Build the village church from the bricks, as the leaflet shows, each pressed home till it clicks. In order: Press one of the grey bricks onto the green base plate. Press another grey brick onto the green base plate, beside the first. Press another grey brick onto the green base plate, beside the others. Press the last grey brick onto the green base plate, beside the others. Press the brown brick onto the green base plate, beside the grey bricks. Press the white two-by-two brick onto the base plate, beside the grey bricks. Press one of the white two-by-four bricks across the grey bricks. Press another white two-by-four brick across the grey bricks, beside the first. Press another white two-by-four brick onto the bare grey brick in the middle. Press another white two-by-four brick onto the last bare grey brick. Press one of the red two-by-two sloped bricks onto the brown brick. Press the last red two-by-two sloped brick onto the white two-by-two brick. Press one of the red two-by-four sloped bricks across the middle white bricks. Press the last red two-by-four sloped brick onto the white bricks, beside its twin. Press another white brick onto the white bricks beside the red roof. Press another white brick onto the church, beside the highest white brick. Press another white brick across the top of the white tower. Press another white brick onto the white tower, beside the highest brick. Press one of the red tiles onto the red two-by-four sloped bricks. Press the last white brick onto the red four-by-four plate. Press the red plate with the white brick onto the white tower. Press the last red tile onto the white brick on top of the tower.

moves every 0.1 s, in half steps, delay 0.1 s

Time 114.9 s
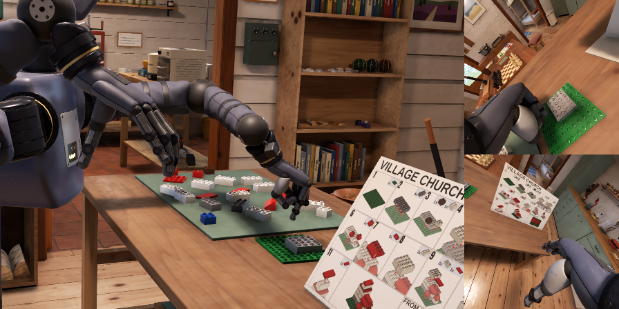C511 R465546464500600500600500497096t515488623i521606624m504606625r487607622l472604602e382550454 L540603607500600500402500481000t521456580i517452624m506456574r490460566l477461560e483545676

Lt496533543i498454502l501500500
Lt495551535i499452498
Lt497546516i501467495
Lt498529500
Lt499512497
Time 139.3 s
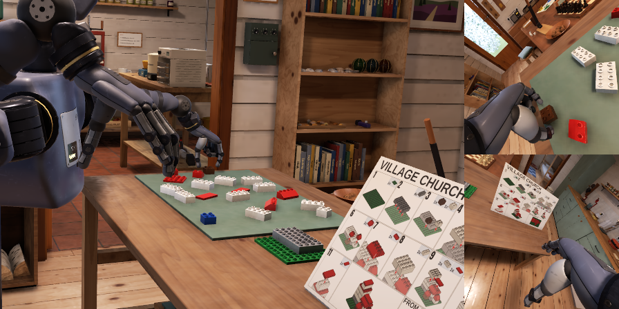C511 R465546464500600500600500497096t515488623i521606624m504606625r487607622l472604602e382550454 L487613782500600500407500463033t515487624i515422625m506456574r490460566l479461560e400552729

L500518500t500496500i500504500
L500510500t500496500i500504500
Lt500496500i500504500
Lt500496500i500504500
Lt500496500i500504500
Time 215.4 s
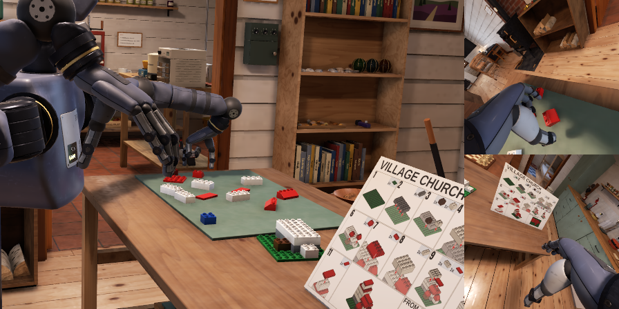C511 R465546464500600500600500497096t515488623i521606624m504606625r487607622l472604602e382550454 L478610767500600500597500476052t515499624i515408625m506456574r490460566l479461560e434549725

L501504498t500495500i500505500
L502506497i500506500
L502508497t500495500i500506500
L501508498t500495500i500506500
L501508498t500495500i500506500
L501508498500502500500t500495500i500505500
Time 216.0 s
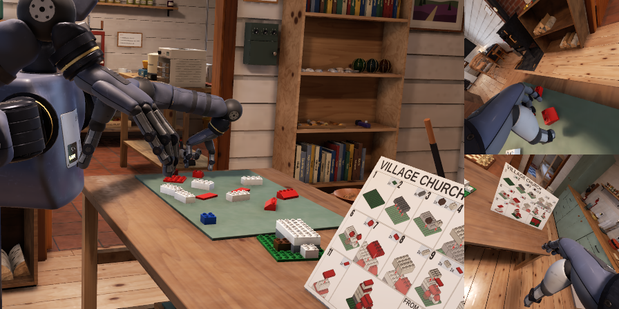C511 R465546464500600500600500497096t515488623i521606624m504606625r487607622l472604602e382550454 L479612766500600500597500476041t515493624i515416625m506456574r490460566l479461560e434549725

L501508498t500496500i500505500
L501508498t500496500i500505500
L500514500t500496500i500505500
L498522499t500496500i500505500
L500518500t500496500i499505500
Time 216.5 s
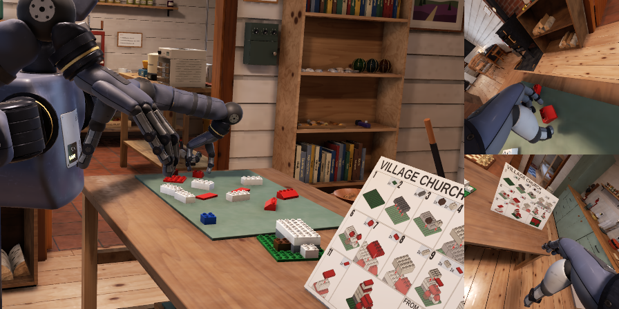C511 R465546464500600500600500497096t515488623i521606624m504606625r487607622l472604602e382550454 L479615766499600500597501476031t515486624i515423625m506456574r490460566l479461560e435550724

L500510500t500496500i499505500
L500504500t500496500i500505500
Lt500496500i500505500
Lt500496500i500505500
Lt500496500i500505500
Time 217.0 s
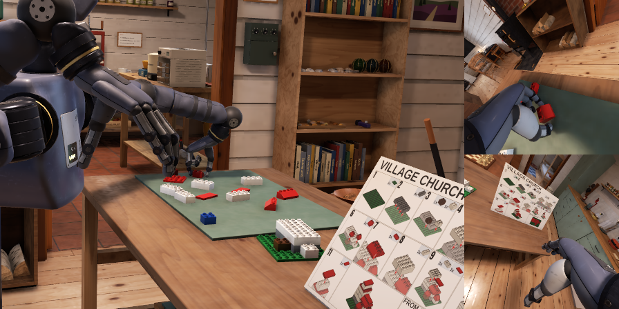C511 R465546464500600500600500497096t515488623i521606624m504606625r487607622l472604602e382550454 L479617766500600500597500476022t515481624i515430625m506456574r490460566l479461560e435551724

Lt500496500i500505500
Lt500496500i500505500
Li500503499
Lt501480495i503519493m500500498r500500498l500500498
L500496500t503465487i506533484m500500497r500500497
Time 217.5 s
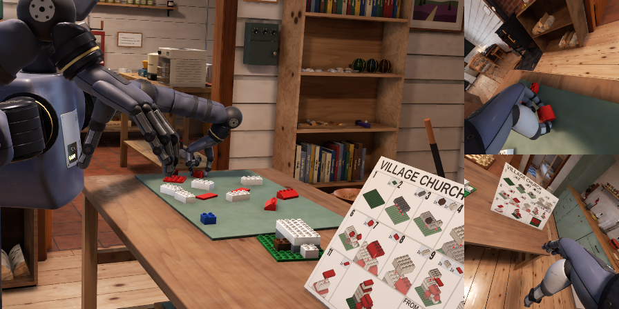C511 R465546464500600500600500497096t515488623i521606624m504606625r487607622l472604602e382550454 L479617766500600500597500476017t515478625i515434626m506456574r490460566l479461560e435551724

L500492500t505457480i508539478l500500497
L501476498t505458481m500500497r500500497
L504458495500504500500t505458481i507540478m500500497r500500497l501500498e490482503
Re498500499 L520450480498516499500m500500497l501499498
L539452462500532500500i508541478m500500497r500500497l501499498
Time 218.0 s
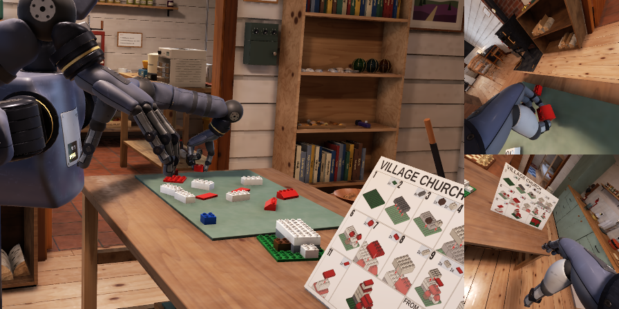C511 R465546464500600500600500497096t515488623i521606624m504606625r487607622l472604602e382550454 L480610765500600500596500473014t515475624i516435625m506456569r490460561l479461556e434549725

L556466447500546500500e502486497
L568484436500554500500t506459481m500500497r500499497l500500498e512484494
L571496433500558500500e519488492
L571498433500558500500m500500497l500500498
L574498433500558500500
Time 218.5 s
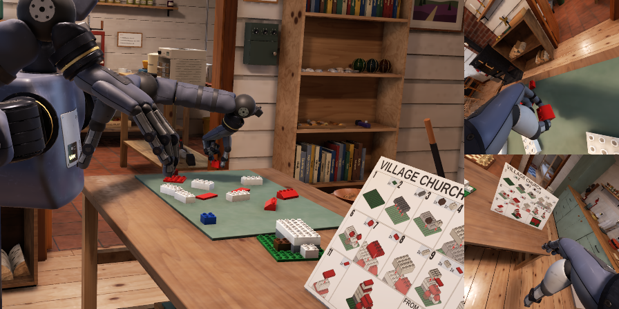C511 R465546464500600500600500497096t515488623i521606624m504606625r487607622l472604602e382550454 L497605750500600500574500433014t515474624i515435625m507456565r491459558l479460553e436545724

L572498432500558500500m500499498r499499499l500499498
L571498433500558500500
L571496433498558499500
L571496433498558499500r500499499
L569498432498558499500
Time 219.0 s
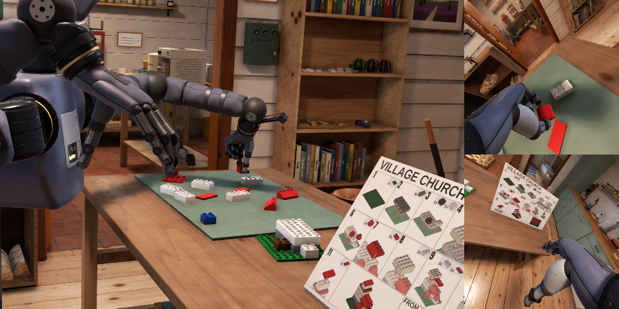C511 R465546464500600500600500497096t515488623i521606624m504606625r487607622l472604602e382550454 L518604730500600500523500403014t515474624i515435625m507455563r490458557l478459551e445544719

L563498430500558500500e524490485
L553496427501558498500e516486489
L543494424500558497500
L533494420498558499500
L529496419500560500500
